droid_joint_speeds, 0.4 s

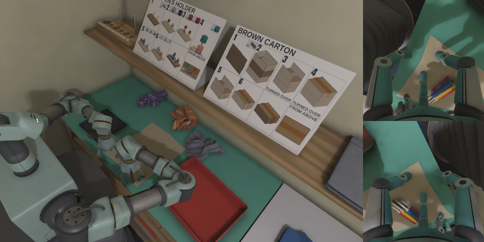R joints 78 20 -90 125 -140 114 127, 348 -35 33, 0 0 -100, -49 87 0, 55, tips 0 -36 146, 31 17 147, -31 18 146. L joints 66 39 -77 134 -149 126 106, 348 152 29, 0 0 -100, 51 86 0, 55, tips 0 36 146, 31 -18 146, -30 -17 147. Torso joints 293. Base. Camera 47 -579 1043, 53 46 -71, 70 -71 6

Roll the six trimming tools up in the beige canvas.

[-0.01, 0.00, 0.00, 0.00, -0.01, 0.00, 0.01, 0.53, 0.000, -0.010, 0.000, 0.011, 0.004, 0.000, -0.010, 0.004, 0.000, -0.01, 0.00, 0.00, 0.00, -0.01, -0.01, 0.00, 0.53, 0.000, 0.010, 0.000, 0.011, -0.004, 0.000, -0.010, -0.006, 0.000, 0.000, 0.000, 0.000, 0.000]
